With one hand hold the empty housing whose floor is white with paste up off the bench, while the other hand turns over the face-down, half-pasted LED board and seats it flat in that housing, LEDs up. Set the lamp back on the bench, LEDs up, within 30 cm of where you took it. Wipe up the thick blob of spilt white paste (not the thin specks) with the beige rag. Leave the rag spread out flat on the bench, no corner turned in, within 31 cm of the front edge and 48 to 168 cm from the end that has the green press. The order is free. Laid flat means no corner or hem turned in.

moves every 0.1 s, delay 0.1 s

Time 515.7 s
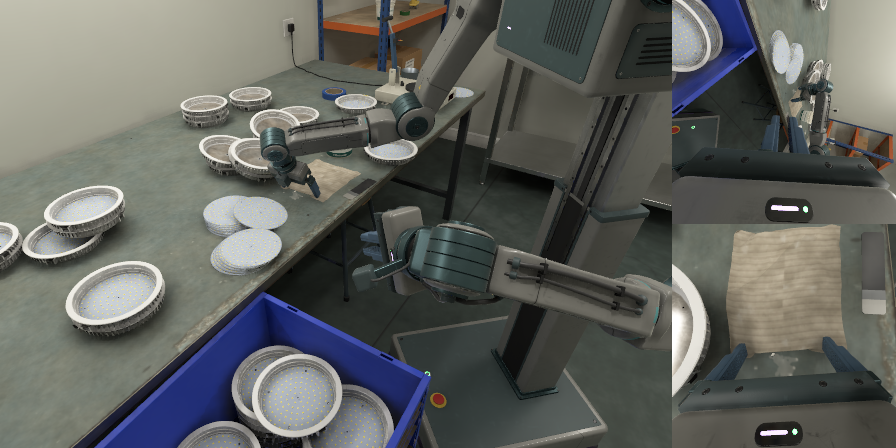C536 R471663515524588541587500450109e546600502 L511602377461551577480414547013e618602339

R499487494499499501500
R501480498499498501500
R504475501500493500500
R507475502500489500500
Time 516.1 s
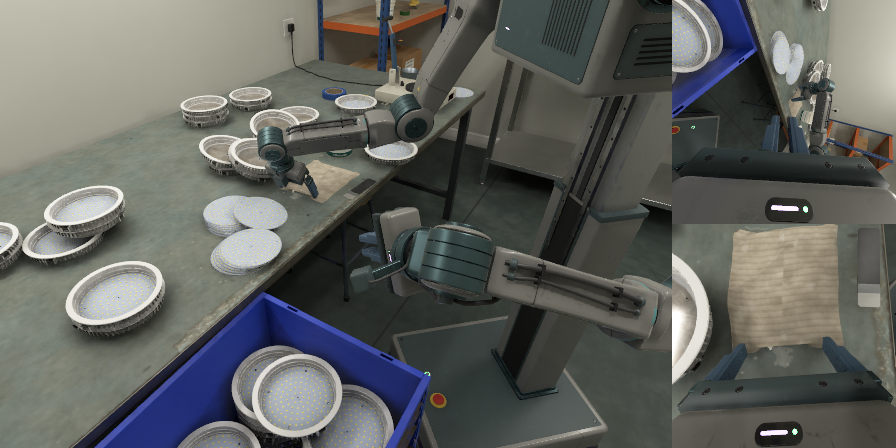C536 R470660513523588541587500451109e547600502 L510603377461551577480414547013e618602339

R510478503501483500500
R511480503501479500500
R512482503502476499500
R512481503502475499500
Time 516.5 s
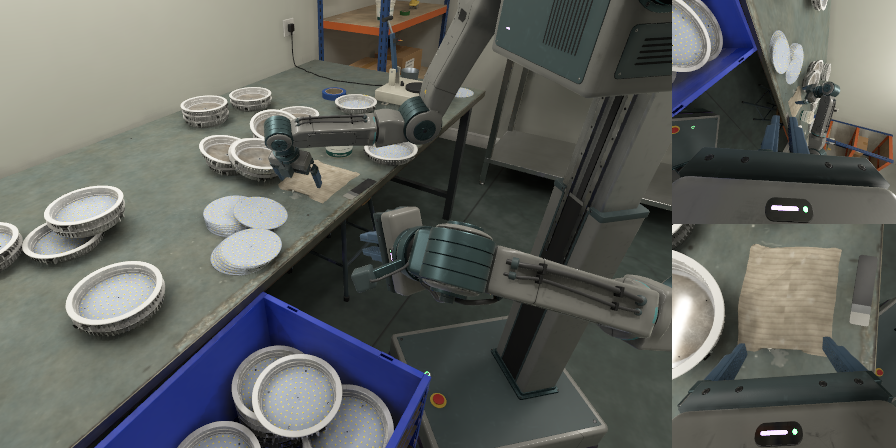C536 R472653514517588544594500465109e553603503 L511603377461551577480414547013e618602339

R513482503502474500500
R514484503502474500500
R516487504502474500500
R517490504503475500500
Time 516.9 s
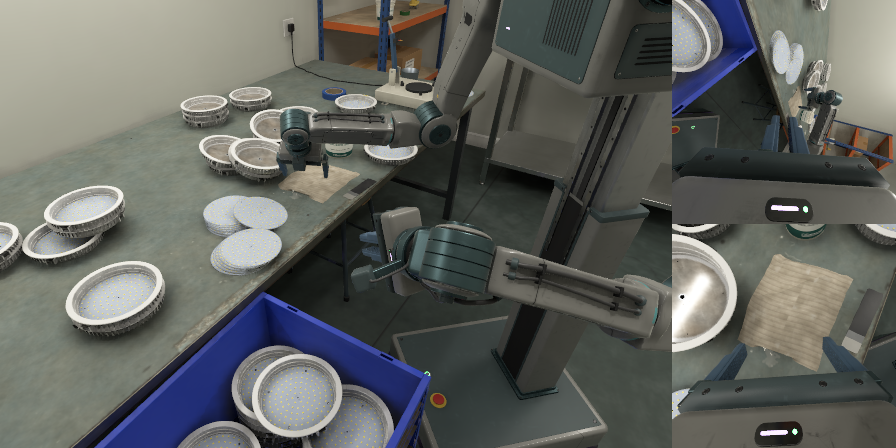C536 R477647515502587549600500496109e566606504 L511603377461551577480414547013e618602339

R519493504503475501500
R520495504503475501500
R520496504503475501500
R520496504503475502500
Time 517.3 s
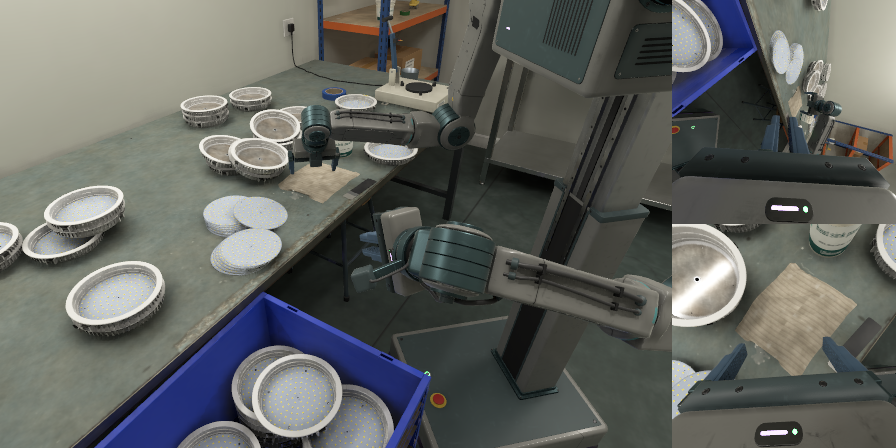C536 R482645516487586550597500524109e579608507 L511603377461551577480414547013e618602339

R520496504503475502500
R521496503503475502500
R521496503503475501500
R520496503503475501500
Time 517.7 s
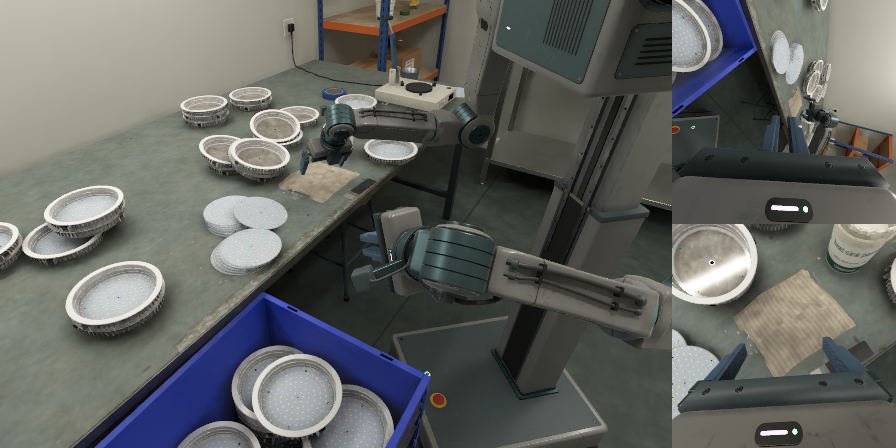C536 R487644517474584548588501547109e590608511 L511603377461551577480414547013e618602339

R520496503503475501500
R519496502502477502500
R516497501502481502500
R512498501501486501500
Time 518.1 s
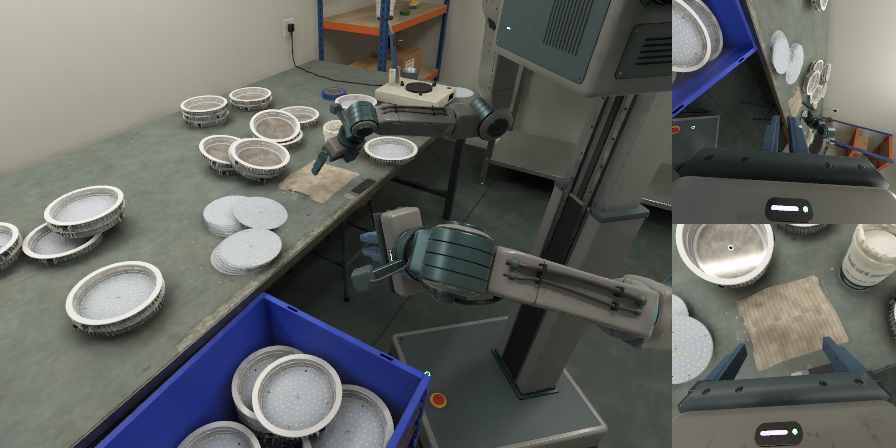C536 R494643518460582541572500569109e603606518 L511603377461551577480414547013e618602339

hold
hold
R501499500
hold
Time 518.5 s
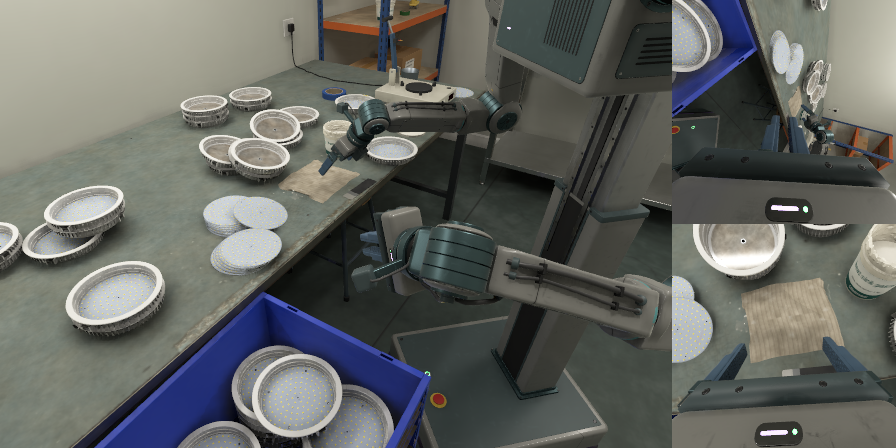C536 R496643518455581537563500577109e608604522 L511602377461551577480414547013e618602339

hold
R502499503500502500468
R502500506500506500500
R503502512499511500500
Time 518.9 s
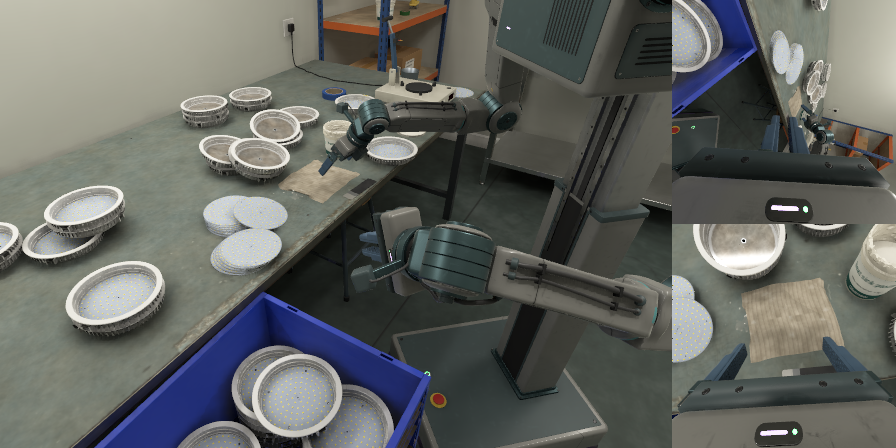C536 R496643518455581537564500577109e608603522 L511603377461551577480414547013e618602339

R503503516499517500500
R504503520499521500500
R505503522498523499500
R506504524498524499500
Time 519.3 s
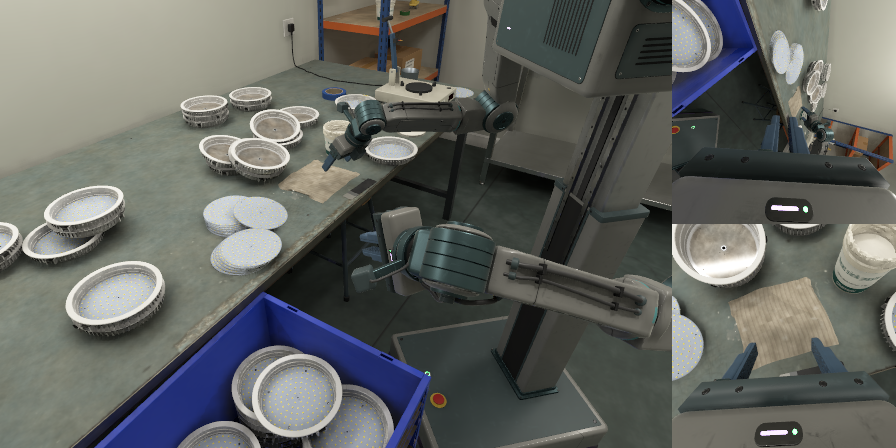C536 R497644522461582543575501567077e606604523 L511603377461551577480414547013e618602339

R506504524498525499500
R506504523498525499500
R506504523498525499500
R505504522498525499500
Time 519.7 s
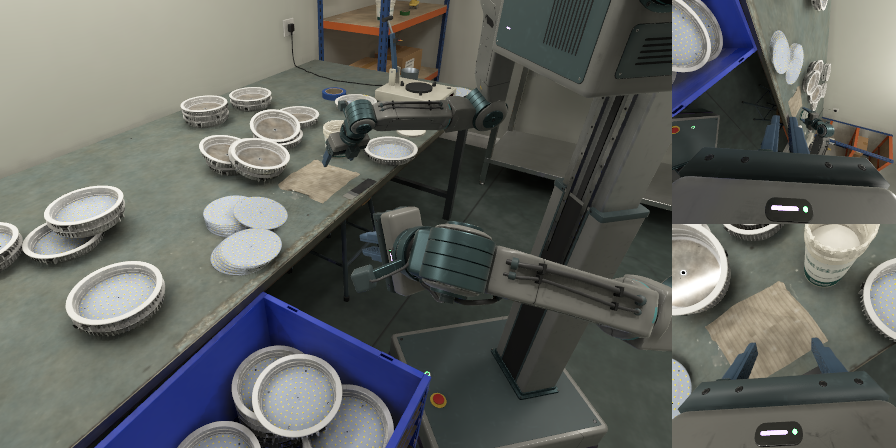C536 R499645530475583549590501544077e600603527 L511603377461551577480414547013e618602339

R506504523499525499500
R505505522499525499500
R506505521499525499500
R505507520499525499500
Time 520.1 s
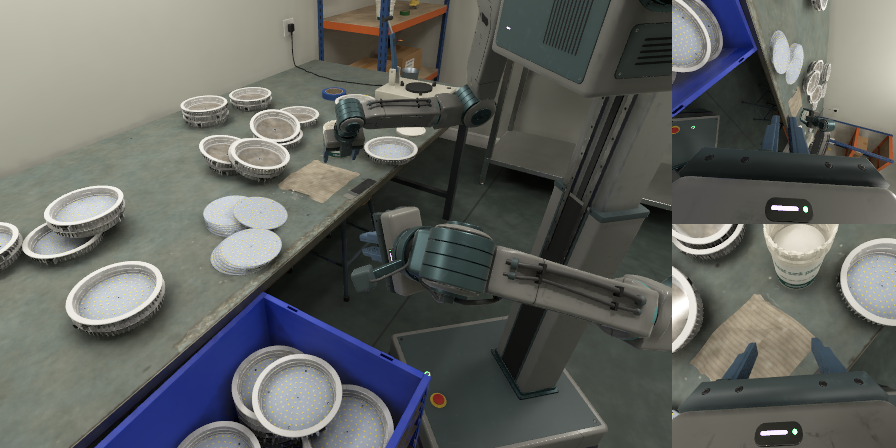C536 R500647537490584553598501518077e593602531 L511603377461551577480414547013e618602339

R505508519499525499500
R505509518499525500500
R505510517499525500500
R505511517500525500500
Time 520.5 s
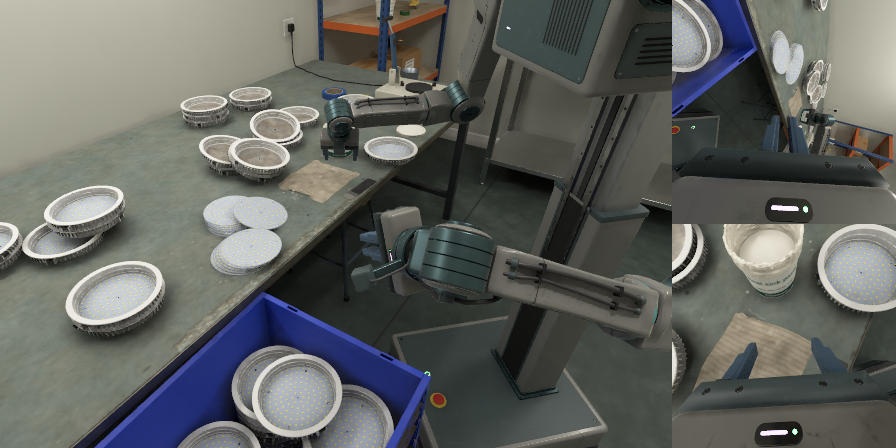C536 R501650543505585553600500490077e587601535 L511603377461551577480414547013e618602339

R505511516500525500500
R505511515500524500500
R504511513500522500500
R503513510500517500500
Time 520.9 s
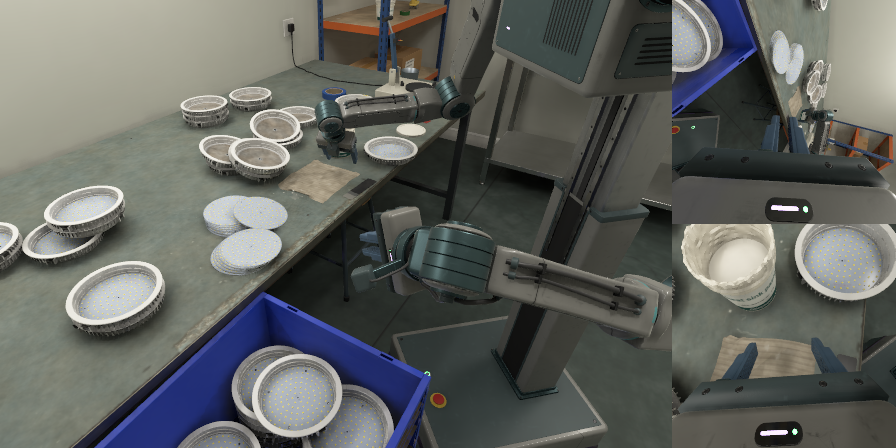C536 R503654549520585549593500463077e581599538 L511603378461551577480414547013e618602339

R502514507500512500500
R501515504
R501515502
R501514501
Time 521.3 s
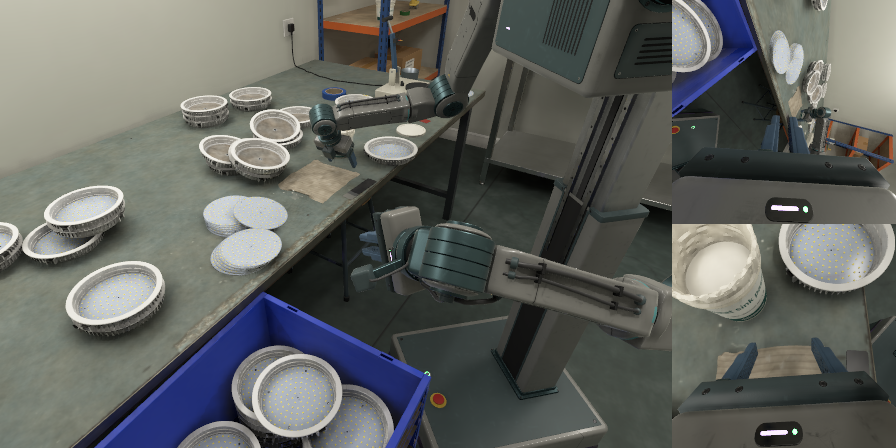C536 R503658551527585545586499449077e577599538 L511603378461551577480414547013e618602339

R501512500
R502508502
R503504503
R506503505
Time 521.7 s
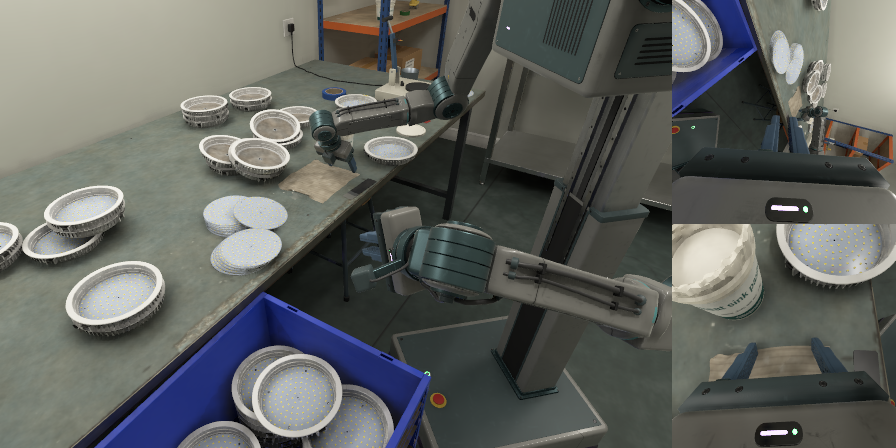C536 R503662552528585545586500448077e577599537 L511603377461551577480414547013e618602339

R508503508
R510502510
R511502512
R511502512
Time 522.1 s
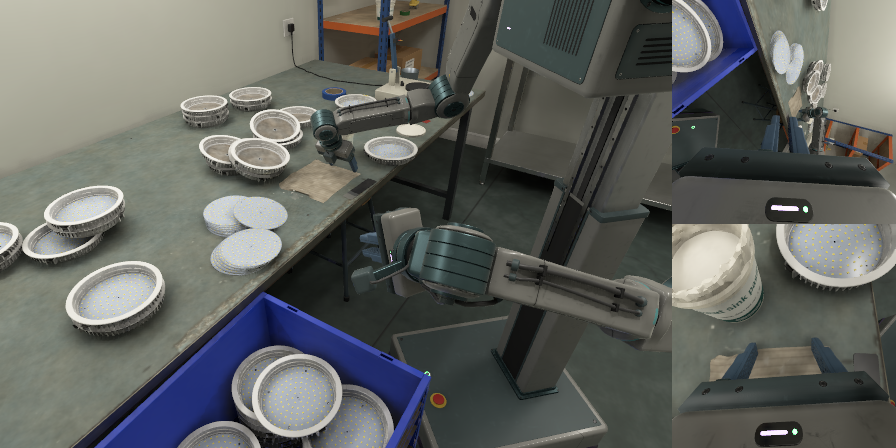C536 R504662553527585545586500448077e578599539 L511603377461551577480414547013e618602339

R510502511
R508502509
R507502507
hold
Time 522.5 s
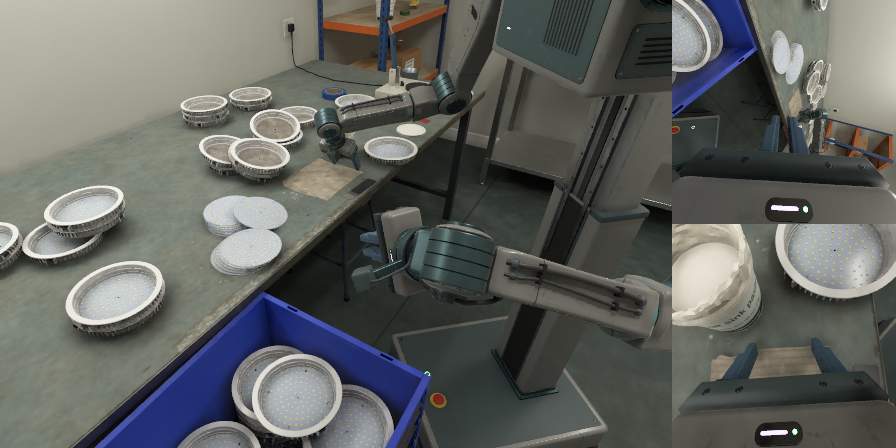C536 R506662556527585545586500448077e580598542 L511603377461551577480414547013e618602339

hold
hold
hold
hold
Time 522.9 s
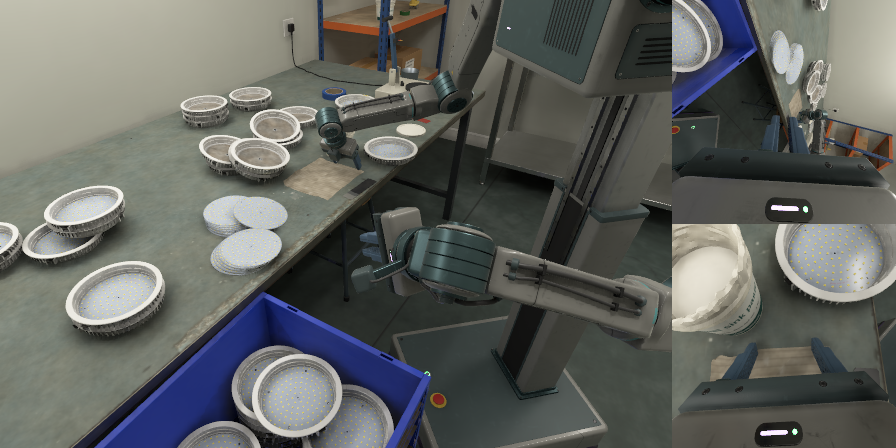C536 R507662557527585545586500448077e580597542 L511603377461551577480414547013e618602339

hold
R503499502
R503495501
R502488500
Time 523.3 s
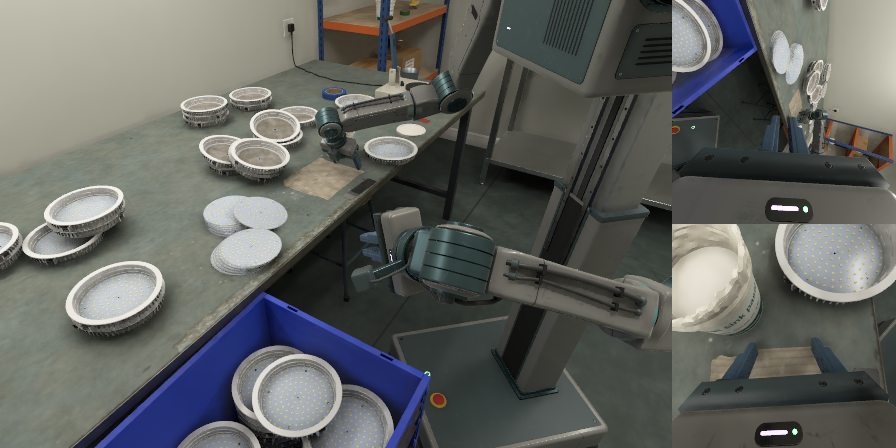C536 R507662557527585545586500448077e581597543 L511603377461551577480414547013e618602339

R499481498500498500500
R496478496500495500500
R493478493501490500500
R490481491501484500500
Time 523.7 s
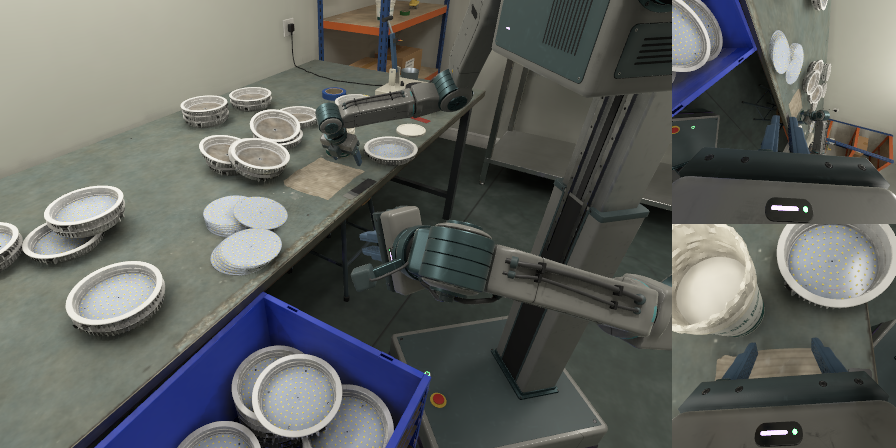C536 R507657556526585546587500451077e581596544 L511602378461551577480414547013e618602339

R488484488501479500500
R487487487501477500500
R486488487501476500500
R485487487502475500500
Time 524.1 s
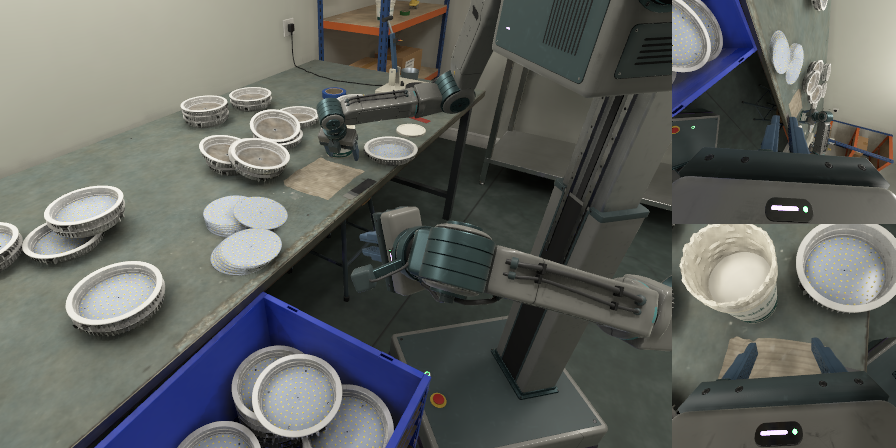C536 R503653553516585551596500471077e583598541 L511603378461551577480414547013e618602339

R485487486501475500500
R485487485501475500500
R485488485501475500500
R486488486501475500500
